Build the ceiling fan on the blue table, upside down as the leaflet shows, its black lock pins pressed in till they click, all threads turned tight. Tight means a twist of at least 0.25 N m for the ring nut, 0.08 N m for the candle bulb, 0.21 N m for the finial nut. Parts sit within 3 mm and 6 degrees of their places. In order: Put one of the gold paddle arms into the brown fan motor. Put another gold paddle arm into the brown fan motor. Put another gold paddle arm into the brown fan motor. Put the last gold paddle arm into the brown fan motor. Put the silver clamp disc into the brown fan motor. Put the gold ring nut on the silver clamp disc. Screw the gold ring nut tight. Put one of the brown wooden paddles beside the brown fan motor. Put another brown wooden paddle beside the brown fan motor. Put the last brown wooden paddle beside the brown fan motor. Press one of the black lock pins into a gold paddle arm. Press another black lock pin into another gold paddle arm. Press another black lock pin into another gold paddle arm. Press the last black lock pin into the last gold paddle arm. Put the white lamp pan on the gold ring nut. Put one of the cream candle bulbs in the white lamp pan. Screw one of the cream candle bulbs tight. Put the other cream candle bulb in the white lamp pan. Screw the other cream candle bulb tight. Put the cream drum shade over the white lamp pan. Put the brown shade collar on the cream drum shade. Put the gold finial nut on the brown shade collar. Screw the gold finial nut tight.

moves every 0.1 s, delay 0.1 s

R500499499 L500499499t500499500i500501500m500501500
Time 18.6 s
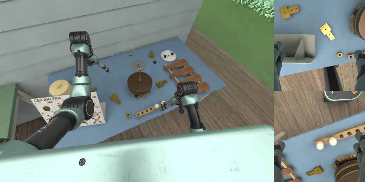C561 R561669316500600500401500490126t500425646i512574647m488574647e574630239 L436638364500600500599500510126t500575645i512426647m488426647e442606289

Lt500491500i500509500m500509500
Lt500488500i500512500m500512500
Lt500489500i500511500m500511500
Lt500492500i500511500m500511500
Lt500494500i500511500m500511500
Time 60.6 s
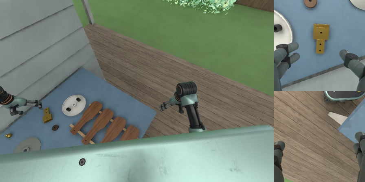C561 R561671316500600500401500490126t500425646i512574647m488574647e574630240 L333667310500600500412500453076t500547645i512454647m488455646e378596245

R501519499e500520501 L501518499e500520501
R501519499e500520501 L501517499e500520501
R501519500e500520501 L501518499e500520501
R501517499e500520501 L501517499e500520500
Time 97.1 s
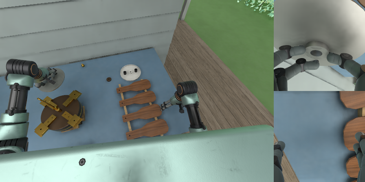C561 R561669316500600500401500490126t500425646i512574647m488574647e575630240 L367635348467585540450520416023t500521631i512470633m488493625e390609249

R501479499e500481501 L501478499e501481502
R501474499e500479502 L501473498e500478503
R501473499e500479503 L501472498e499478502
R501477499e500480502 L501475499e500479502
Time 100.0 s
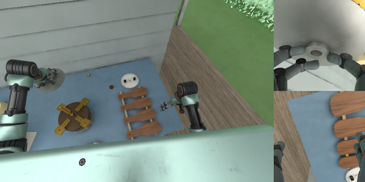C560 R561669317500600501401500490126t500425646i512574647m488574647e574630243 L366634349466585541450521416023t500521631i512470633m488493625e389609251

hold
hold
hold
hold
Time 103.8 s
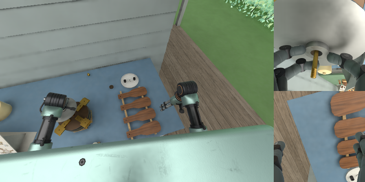C561 R561669316500600500401500490126t500425646i512574647m488574647e574630240 L380669311452586514481506402023t500521631i512470633m488493625e408623223

L501524499
L501521499t500483490i500528486m500501500
L501519499
L501511499
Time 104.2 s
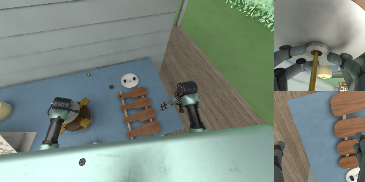C561 R561669316500600500401500490126t500425646i512574647m488574647e574630240 L380680311452586514481506402023t500522631i512470632m488493625e413625223

hold
hold
Lt500483490i500526487m500499500
L501500498500501500500
L502502499499501501500
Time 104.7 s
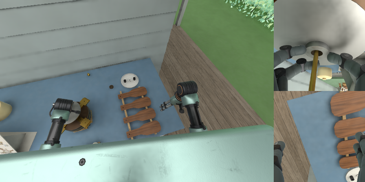C561 R561669316500600500401500490126t500425646i512574647m488574647e574630240 L380681311452586515480506402023t500522632i512471632m488493625e413625223

L503504499
L503504499
L502504499
L502505498
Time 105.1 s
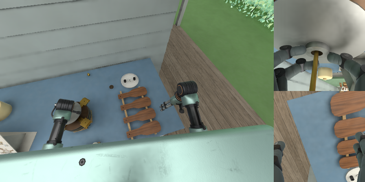C561 R561669316500600500401500490126t500425646i512574647m488574647e575630240 L380684311451586514479505402023t500522632i512471632m488493625e415626224

L502505498i500524488
L502505498t500485491i500522489m500498501
L502505499t500487492i500521490m500498501
L502505499
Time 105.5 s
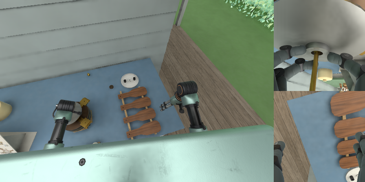C561 R561669316500600500401500490126t500425646i512574647m488574647e574630240 L381686311452586514480505402025t500522632i512471632m488490627e416626224

L501504498t500488492
L501503498t500488493i500522490
hold
Lt500487492m500501499
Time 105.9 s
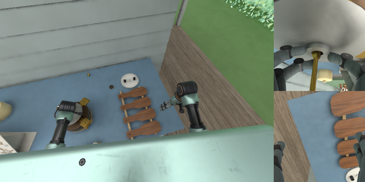C561 R561669316500600500401500490126t500425646i512574647m488574647e574630240 L381688311451586514480505402026t500523632i512472632m488489627e417626224

hold
hold
L501499498t500492496i500513496m500501500
L502500498500499500500t500499500i500502500m500500501
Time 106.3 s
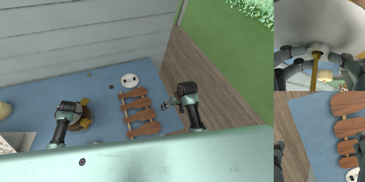C561 R561669316500600500401500490126t500425646i512574647m488574647e575630240 L381688311451586514480505402026t500523632i512471632m488489627e417627224

L502501498t500501500i500499500m500499500
L501501498
L501502498i500499500
L501504498i500503500
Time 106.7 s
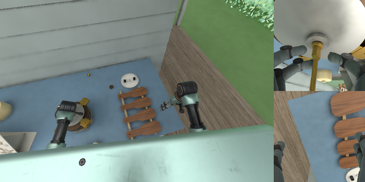C560 R561669316500600500401500490126t500425646i512574647m488574647e574630240 L381689311451586514480505402027t500523632i512471632m488488627e417627225

L502505499i500505500
L502506499i500506500
L501506498
L501505498
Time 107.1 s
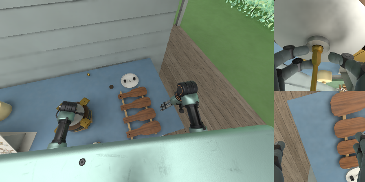C561 R561669316500600500401500490126t500425646i512574647m488574647e574630240 L381691311451586514480505402025t500524632i512477632m488487627e418627225

L501505498m500502500
L501507497i500501501
L500499498m500502500
L500498497i500500503
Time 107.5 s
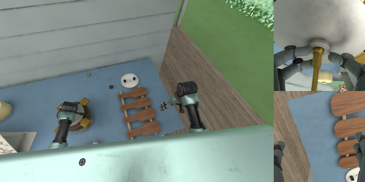C560 R561669316500600500401500490126t500425646i512574647m488574647e574630240 L381691312452586514481505402024t500524632i512478631m488487628e418627226

Lm500502499
Lm500503498
Li500499502
hold
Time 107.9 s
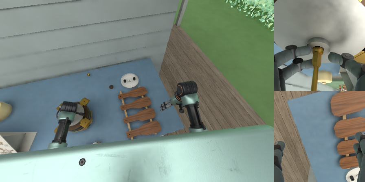C561 R561669316500600500401500490126t500425646i512574647m488574647e574630240 L381691311452586514480505402024t500524632i512479632m488488628e418627225

L500500497t500506499i500493501m500496498
Lt500512499i500485501m500483501
Lt500510499i500484500m500479501
Lt500505499i500485500m500482502
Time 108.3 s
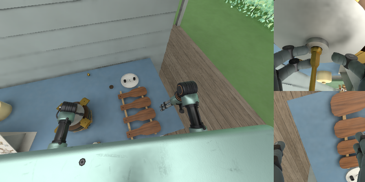C560 R561669316500600500401500490126t500425646i512574647m488574647e574630240 L381691311452586514480505402045t500533631i512468632m488474629e418627225

Li500494499m500493502
Li500502499m500499502
L500498499t500499500i500505500
L500497499i500505500
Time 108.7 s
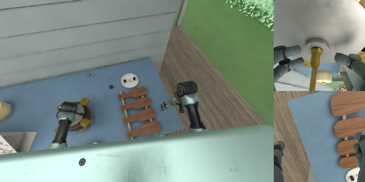C561 R561669316500600500401500490126t500425646i512574647m488574647e574630240 L381691311451586514480505402051t500534630i512465631m488467631e418627225

L500496499
L500495499
L502493498
L506487497
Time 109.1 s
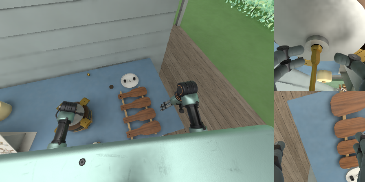C560 R561669316500600500401500490126t500425646i512574647m488574647e574630240 L381689311451586514480505402049t500534630i512467632m488468631e418627224

L511481497
L514477496
L514476495
L511479496
